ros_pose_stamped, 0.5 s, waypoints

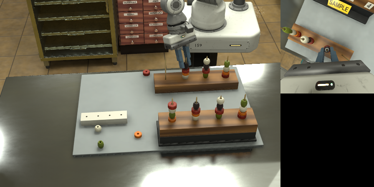R 419 -107 1008, 31 22 -93, 58 -82 0, 19. Camera 1651 -162 1930, -75 -7 -65, -6 100 -4
pose: {position: {x: 0.4192, y: -0.1066, z: 1.0080}, orientation: {x: -0.935, y: -0.299, z: -0.184, w: 0.058}}
gripper: {position: 0.0188}

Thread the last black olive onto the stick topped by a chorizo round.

pose: {position: {x: 0.4185, y: -0.1067, z: 1.0039}, orientation: {x: -0.935, y: -0.298, z: -0.183, w: 0.058}}
gripper: {position: 0.0165}
